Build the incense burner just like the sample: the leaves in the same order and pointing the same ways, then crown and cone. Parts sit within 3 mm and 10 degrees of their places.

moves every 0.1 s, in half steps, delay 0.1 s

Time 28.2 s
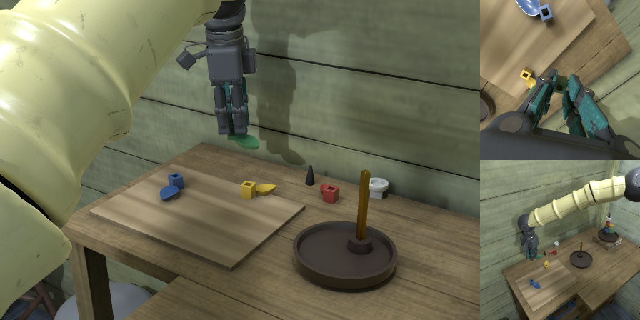C525 R497600504507600504516495599020e506491396

R563464420499536504500
R563462422499536504500
R563462422499538504500e533456427
R561462420499538504500e531458426
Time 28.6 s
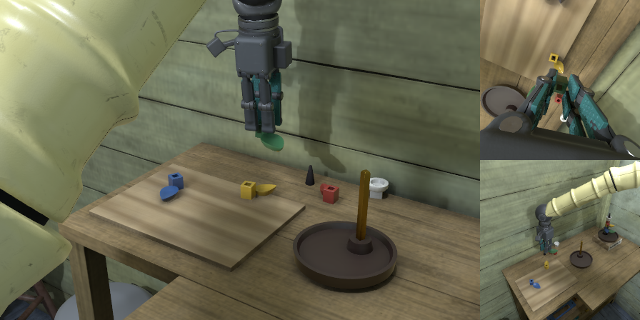C525 R510592487504600503543495590020e513479381

R561462420498538502500e527458426
R563462420498538502500e523460427
R563464420498538502500
R563468420497536504500
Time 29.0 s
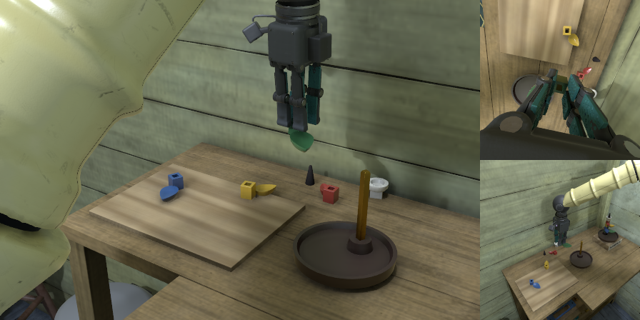C525 R523584469503600503567496575020e519470364

R565470420497536504500
R565478420496538502500
R561484422498536500500
R549490436498528500500
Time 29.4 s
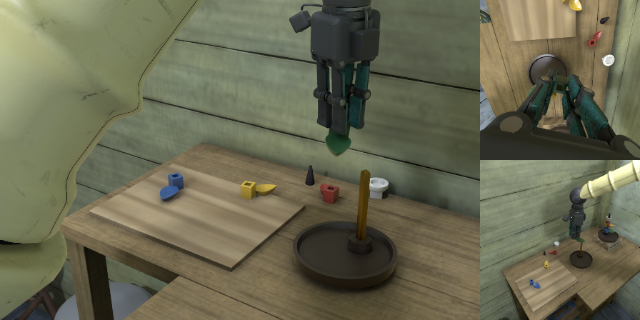C525 R537578452501600501585499553020e523463348

R533496456498518500500
R518500480498510500500
hold
R500500500
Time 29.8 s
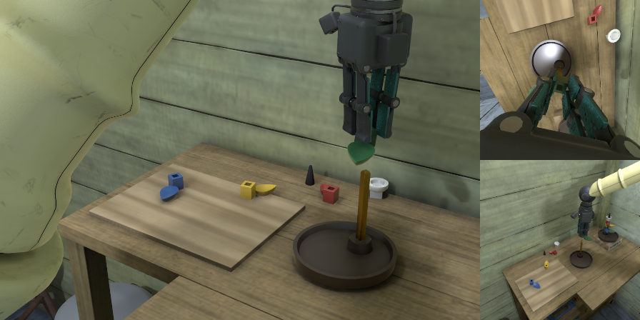C525 R543577444500600501590500543020e524460340

hold
R500502498
R502518498e512510501
R501534496500498500500e515516506
